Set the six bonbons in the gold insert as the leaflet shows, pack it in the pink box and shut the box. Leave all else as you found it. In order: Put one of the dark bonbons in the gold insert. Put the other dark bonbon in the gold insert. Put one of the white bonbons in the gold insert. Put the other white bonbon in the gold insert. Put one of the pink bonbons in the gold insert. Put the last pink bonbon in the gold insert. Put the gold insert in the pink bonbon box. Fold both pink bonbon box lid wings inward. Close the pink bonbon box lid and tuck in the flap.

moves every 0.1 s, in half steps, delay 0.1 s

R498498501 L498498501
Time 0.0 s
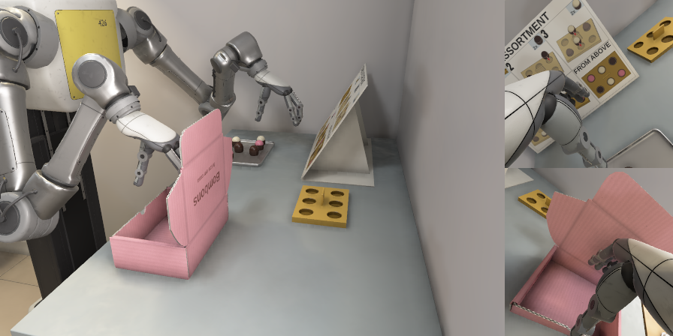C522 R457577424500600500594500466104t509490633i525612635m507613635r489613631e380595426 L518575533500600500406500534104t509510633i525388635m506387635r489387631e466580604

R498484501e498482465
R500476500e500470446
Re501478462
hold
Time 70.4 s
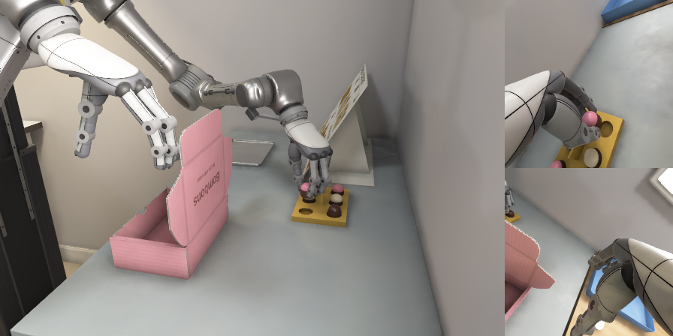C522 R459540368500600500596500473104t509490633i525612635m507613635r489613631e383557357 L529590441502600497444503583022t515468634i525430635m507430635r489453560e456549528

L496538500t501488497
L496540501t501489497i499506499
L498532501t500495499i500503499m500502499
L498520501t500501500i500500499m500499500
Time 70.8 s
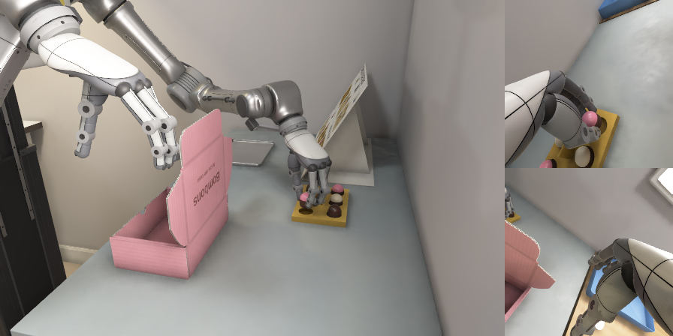C522 R459540368500600500596500473104t509490633i525612635m507613635r489613631e383557357 L529598441502600497444503583022t515468634i525430636m507430635r489453560e454551527

L498508501i500499500
Lm500499500
Lt500501500i500499500m500499500
Lt500502500i500498500m500498500
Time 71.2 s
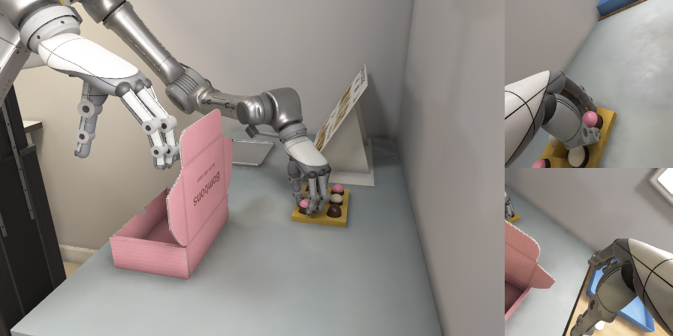C522 R459540368500600500596500473104t509490633i525612635m507613635r489613631e383557357 L529600441502600497444503583025t515470634i526428636m507428636r489453560e454552527

Lt499506500i500494500m500494500r500501502
Lt499508500r500502505
Lt499508500i500497500m500497500r500501506
Lt499506500r500501506
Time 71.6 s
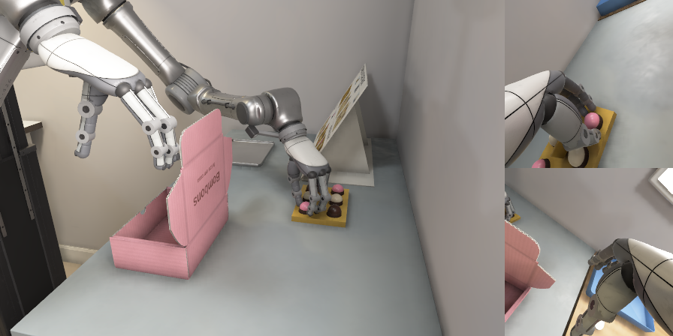C522 R459540368500600500596500473104t509490633i525612635m507613635r489613631e383557357 L529600441502600497444503583035t515474634i526423636m507423636r489455564e454552527

L499488503r500501505
L499462503r500502504
L502444506500496500500t501497500i500504500m500504500r500501503
L506446509500486500500t501492500i500507500m500507500
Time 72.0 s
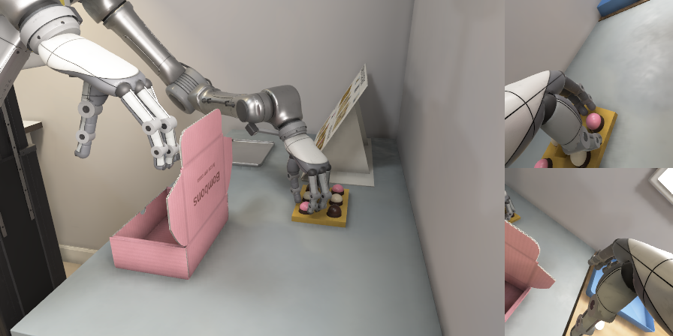C522 R459540368500600500596500473104t509490633i525612635m507613635r489613631e383557357 L529597441502600497444503583039t514478634i526423636m507423636r489456569e454551527

L512462513501476502500t502489500i500507500r500500501
L517482517501468502500t502490501i500506500m500506500
L521496520503462501500t501497500i500505500m500505500
L520502522503460501500t501497500
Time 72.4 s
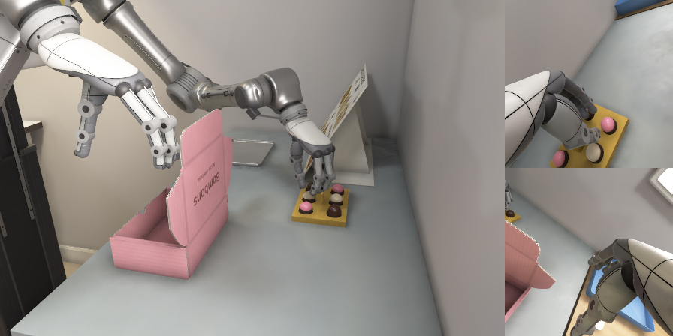C522 R459540368500600500596500473104t509490633i525612635m507613635r489613631e383557357 L531589444501600498432502573022t515468634i526431636m507430636r489456571e454551527

L520500522503462501500t500496499i499503499m500503499
L519500520503462501500t500499500i500501500m500501500
L519500520503462501500t500499500
L519502520503462501500
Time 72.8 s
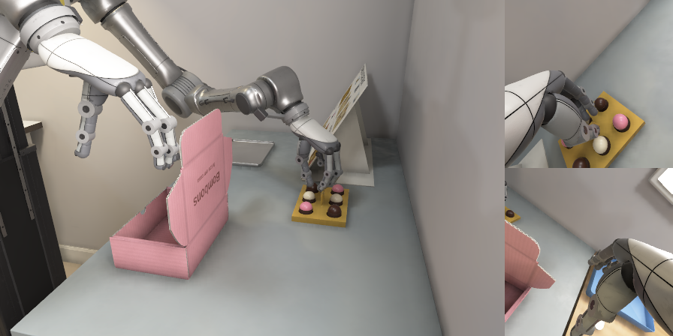C522 R459540368500600500596500473104t509490633i525612635m507613635r489613631e383557357 L536590448500600499415500552014t516464634i525435635m507434635r489456571e452553522

L516502519503466501500
L512500514503474501500
L506500510502484499500
hold
